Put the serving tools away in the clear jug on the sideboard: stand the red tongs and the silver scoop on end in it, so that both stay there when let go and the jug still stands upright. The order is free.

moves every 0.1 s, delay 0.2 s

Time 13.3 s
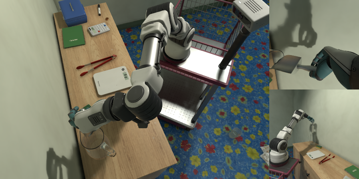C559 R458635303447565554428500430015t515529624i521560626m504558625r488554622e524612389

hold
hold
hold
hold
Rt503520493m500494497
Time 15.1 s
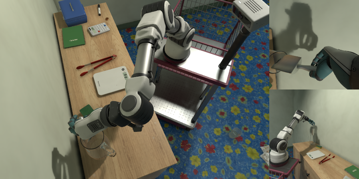C559 R456653304446566552430500428015t515529624i521560626m504558625r488554622e520611392

R502538501499500500500t503519494i499485494
R502538502498500499500
R501537502498500499500
R501536502497500498500
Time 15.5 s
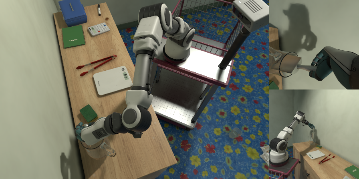C559 R456671304446567551430499428015t515529624i521560626m504558625r488554622e518614391

R502533503497500497500
R502527503497500498500
R502523502497500499500
R502516501
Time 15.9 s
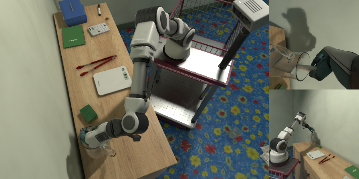C559 R456686305449571548430498428015t516529624i521560626m504558625r488554622e515616391

R502511500
R501506500
R501502501
R501499501
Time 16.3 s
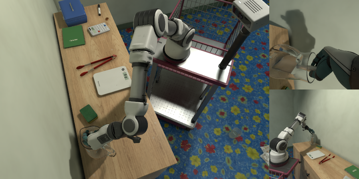C559 R456692305449572547430498428015t516529624i521560626m504558625r488554622e514618390

hold
hold
Rt501510498i500492498m500497499
Rt501500500i500499500m500499500
Rt500498500i500502500m500502500r500502500
